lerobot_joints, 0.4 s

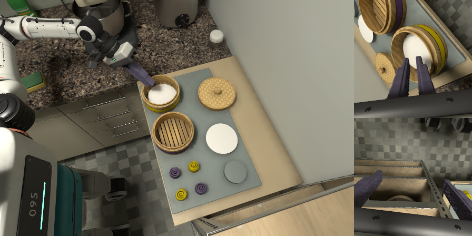R joints 124 59 -94 116 -63 105 -120, 357 -256 199, 0 0 -100, 0 100 0, 128. L joints 84 106 -79 123 105 -55 72, 415 387 105, 54 -34 -77, -65 41 -64, 14. Torso joints 362. Camera 459 -70 754, 4 41 -91, 98 -18 -3
{"right_j1.pos": 123.7, "right_j2.pos": 58.9, "right_j3.pos": -93.8, "right_j4.pos": 116.0, "right_j5.pos": -62.9, "right_j6.pos": 104.6, "right_j7.pos": -120.0, "right_grip.pos": 100, "left_j1.pos": 83.9, "left_j2.pos": 106.1, "left_j3.pos": -79.4, "left_j4.pos": 123.2, "left_j5.pos": 105.2, "left_j6.pos": -54.8, "left_j7.pos": 71.7, "left_grip.pos": 11, "t1.pos": 361.7}

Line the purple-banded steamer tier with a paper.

{"right_j1.pos": 123.7, "right_j2.pos": 59.0, "right_j3.pos": -93.7, "right_j4.pos": 116.0, "right_j5.pos": -62.9, "right_j6.pos": 104.6, "right_j7.pos": -120.0, "right_grip.pos": 100, "left_j1.pos": 83.8, "left_j2.pos": 86.5, "left_j3.pos": -74.9, "left_j4.pos": 109.7, "left_j5.pos": 107.5, "left_j6.pos": -63.5, "left_j7.pos": 64.4, "left_grip.pos": 21, "t1.pos": 361.7}
